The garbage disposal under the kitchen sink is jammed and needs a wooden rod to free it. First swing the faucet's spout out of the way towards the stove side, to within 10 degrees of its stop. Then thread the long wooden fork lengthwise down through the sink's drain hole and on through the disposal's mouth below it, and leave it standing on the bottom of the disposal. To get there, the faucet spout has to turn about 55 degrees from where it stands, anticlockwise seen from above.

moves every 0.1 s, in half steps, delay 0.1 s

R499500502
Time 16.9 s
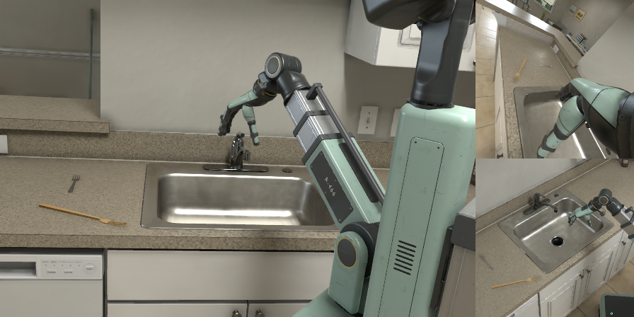C519 R507605600500600500421500562096t515488623i521606624m504606625r487607622e541568568

Rm500498500
Ri498500500m500481499r500489501
Ri496500500m500456485r500458494
Ri495500500m502444462r502436467
Rm502457456r503448447
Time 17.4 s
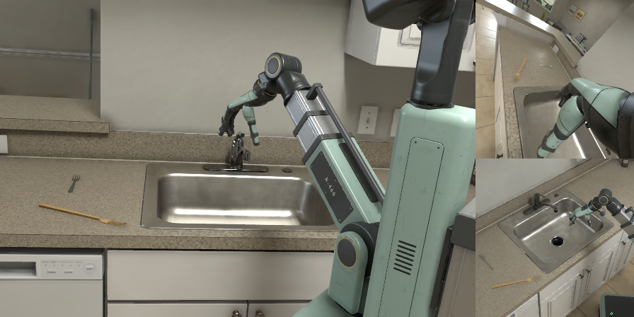C519 R507605600500600500422500562087t515488623i518605624m504574618r487579621e541568568

Ri498500500m502481468r502476456
Rm501495486r501496478
Rm500499494r500499493
Rm500500495r500500495
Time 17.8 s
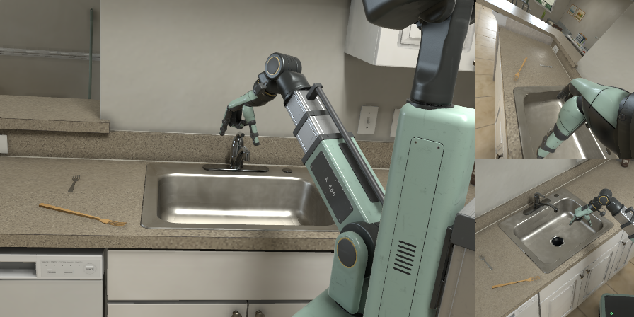C519 R507605600500600500422500562072t515488623i516605624m506543579r490540571e541568568

R500494500
R500482500e500482500
R500464500e500464500
R497446501e500446500
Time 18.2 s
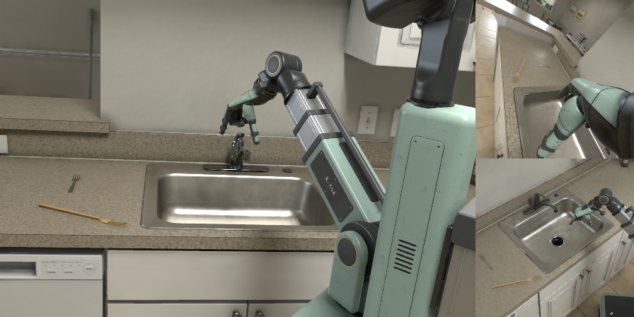C519 R507603600500600500421500562072t515488623i516605624m506544574r490540567e541568568

R497434501e499436502
R499426502e499428502
R499430502e499432502
R499434502e500434500
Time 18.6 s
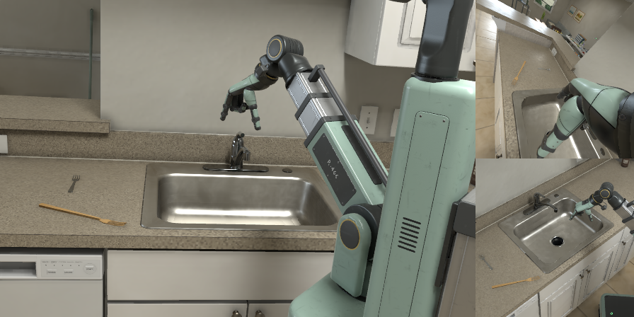C519 R507593600500600500421500562072t515488623i516605624m506544574r490540566e541558568

R499438502e499440502
R500448500e500448500
R500462500e501462498
hold
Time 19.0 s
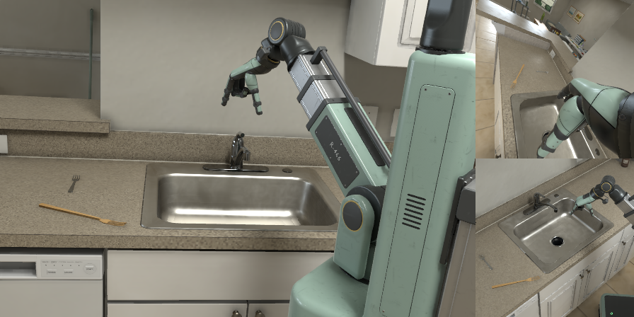C519 R507583600500600500421500562072t515488623i516605624m506544574r490540566e541548568

hold
hold
hold
R502510520501502498500
R503524541503506497500
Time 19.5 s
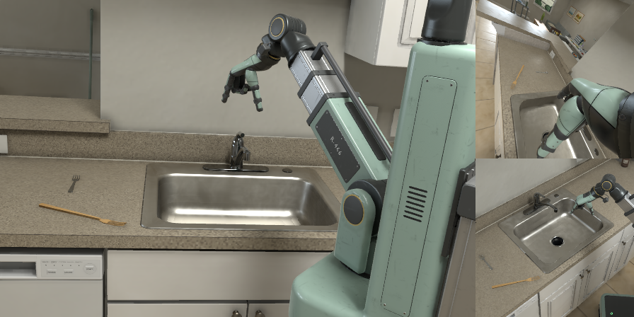C519 R507582600500600500422500562072t515488623i516605624m506544574r490540566e541545567

R507542570504510493500
R509556590507514492500
R512566606510516491500
R515572615510518491500
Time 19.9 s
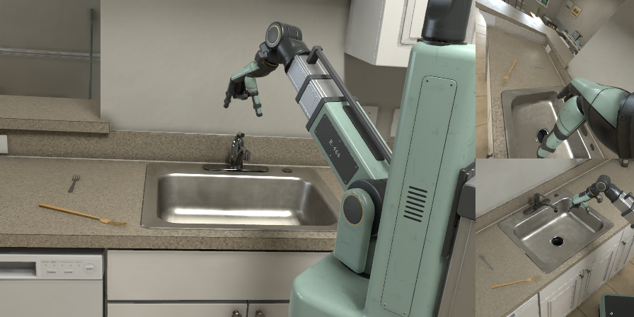C519 R508589611503600502425501566072t515488623i516605624m506544574r490540566e540549574

R516576620510518491500
R515576622510518489500
R515576622510520489500
R515576623510520489500
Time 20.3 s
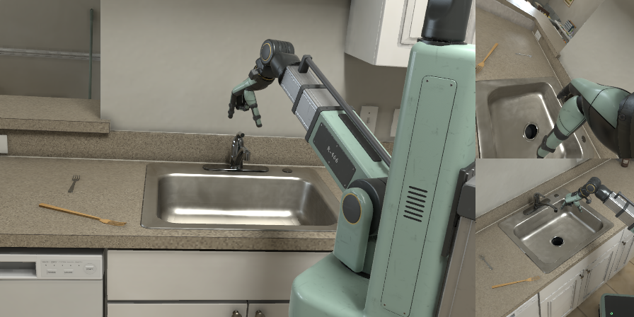C519 R511601630510599506432502574072t515488623i516605624m506544574r490540566e538558587

R515576623512520489500
R515578623512518489500
R513578621512518489500
R509580615510518489500
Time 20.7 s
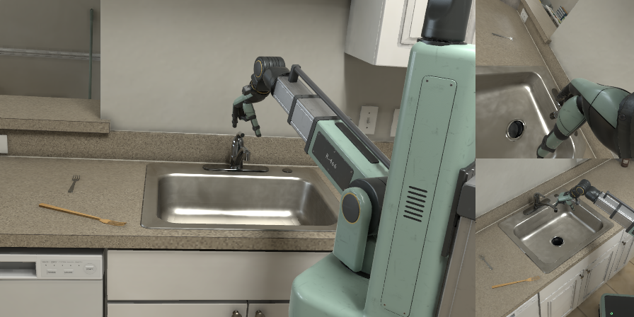C519 R514614650516598510441501581072t515488623i516605624m506544574r490540566e535568601

R493582599509514493500
R476584581506510494500
R462588561
R458588547
